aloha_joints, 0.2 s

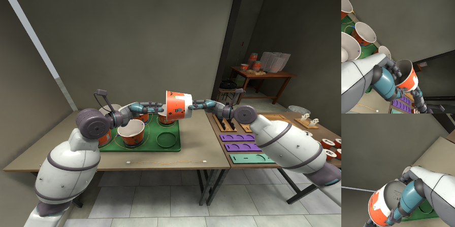R joints 62 51 -33 113 88 -36 84, 735 -98 1108, 0 100 -1, 93 0 -38, 110, tips 22 -8 153, 30 123 155, 6 123 155. L joints 48 29 -10 132 55 -64 102, 654 55 1139, 15 -99 -6, -91 -16 37, 38, tips 21 -28 153, 33 -87 155, 9 -88 155. Torso joints 443. Base. Head 0 35. Camera 222 1 1415, 82 0 -57, 0 -100 0
[0.834, 0.504, -0.177, 2.296, 0.960, -1.122, 1.778, 0.32, 0.021, -0.028, 0.153, 0.033, -0.087, 0.155, 0.009, -0.088, 0.155, 1.087, 0.887, -0.575, 1.964, 1.544, -0.622, 1.460, 0.93, 0.022, -0.008, 0.153, 0.030, 0.123, 0.155, 0.006, 0.123, 0.155, 0.443, 0.000, 0.000, 0.000, 0.002, 0.610]

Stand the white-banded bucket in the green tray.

[0.861, 0.446, -0.231, 2.289, 0.868, -1.134, 1.819, 0.25, 0.021, -0.032, 0.153, 0.033, -0.081, 0.155, 0.009, -0.083, 0.155, 1.087, 0.888, -0.575, 1.964, 1.545, -0.623, 1.459, 0.80, 0.021, 0.000, 0.155, 0.030, 0.120, 0.156, 0.006, 0.119, 0.155, 0.443, 0.000, 0.000, 0.000, 0.001, 0.610]
